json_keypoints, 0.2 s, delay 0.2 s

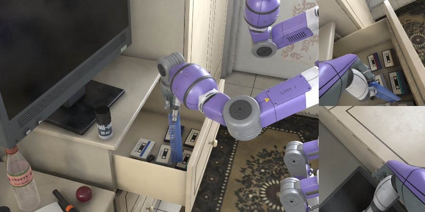R 564 -46 1195, 76 65 4, 61 -73 30, 96, tips 15 -12 123, 21 106 124, 4 106 125, -13 107 122. L 567 170 747, -12 38 -92, -29 87 40, 0, tips 13 -40 123, 22 -52 123, 7 -54 124, -10 -43 55. Camera 276 1162 1596, 26 -75 -61, -95 -32 -1
{"right": {"points": [472.9, -124.0, 1189.9, 528.3, -3.5, 1177.2, 599.4, -88.2, 1212.2], "thumb": [14.9, -12.0, 123.1], "index": [21.1, 105.6, 124.2], "middle": [3.9, 106.3, 125.3], "ring": [-12.6, 106.7, 121.6]}, "left": {"points": [581.6, 125.0, 857.1, 564.2, 179.1, 751.0, 570.1, 161.7, 743.0], "thumb": [13.2, -39.6, 122.6], "index": [22.2, -51.5, 123.0], "middle": [6.7, -54.1, 123.6], "ring": [-9.9, -43.1, 55.3]}}

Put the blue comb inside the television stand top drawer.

{"right": {"points": [472.7, -124.0, 1190.0, 528.1, -3.4, 1177.3, 599.1, -88.2, 1212.4]}, "left": {"points": [579.1, 102.8, 811.8, 562.7, 161.9, 708.2, 567.4, 144.5, 699.5], "thumb": [18.2, -63.8, 111.5], "index": [19.7, -35.1, 113.6], "middle": [5.5, -43.5, 118.1], "ring": [-9.9, -43.2, 55.2]}}
